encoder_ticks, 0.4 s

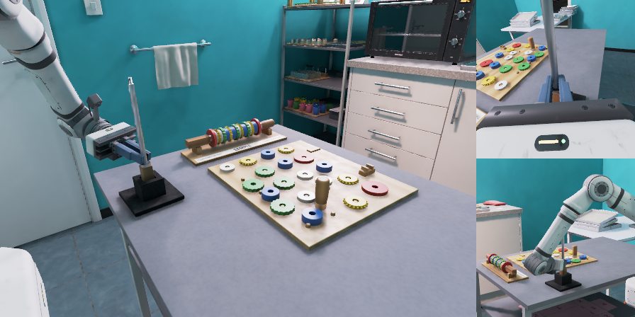R joints -63 52 93 -49 98 -27, 410 325 109, 40 -88 -26, -91 -41 0, 11. Torso joints 443. Base. Camera 227 -328 389, 51 75 -42, 81 -58 -4
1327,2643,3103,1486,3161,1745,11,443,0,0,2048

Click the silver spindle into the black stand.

1327,2656,3100,1488,3151,1750,0,443,0,0,2048
